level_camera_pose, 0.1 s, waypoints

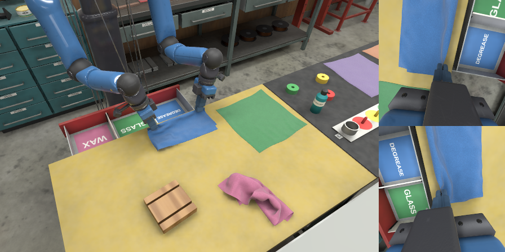R -140 714 671, 25 97 8, 48 -5 -87, 2. L 43 715 773, -20 97 -17, -48 5 87, 2. Base. Camera 1564, 0 73 68, 100 0 0
R465679418525597508548495413002 L511679443480597483452505587002 B500500500

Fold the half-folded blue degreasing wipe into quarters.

R465679418525597508548495413028 L511679443480597483452505587028
